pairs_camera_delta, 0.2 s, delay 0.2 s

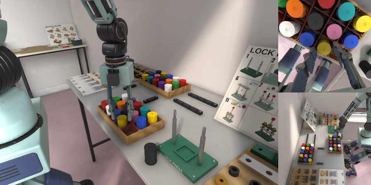R -62 75 609, 5 90 43, 98 4 -20, 47. Base. Camera 1184, -5 -90 -43

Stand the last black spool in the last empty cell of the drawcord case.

position x=+17 y=+0 z=-71 grip=+9 | base forward=+0 left=+0 turn_left=+0.0
